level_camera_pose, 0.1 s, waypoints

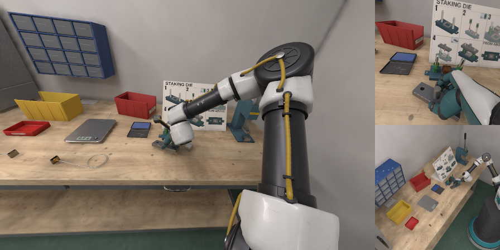R -69 418 476, -46 88 12, 24 0 97, 30, tips 17 23 124, 22 63 123, 4 74 126, -13 71 121, -27 68 109. Base. Head -48 27. Camera 456, 5 53 85, 100 -10 0
R483605369454588512524500597030t500500500i500500500m500500500r500500500l500500500 B500500500 E500500

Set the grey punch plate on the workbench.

R483605369455589511524500597015t497541482i499486495m500482494r500494499l501497500 E501500
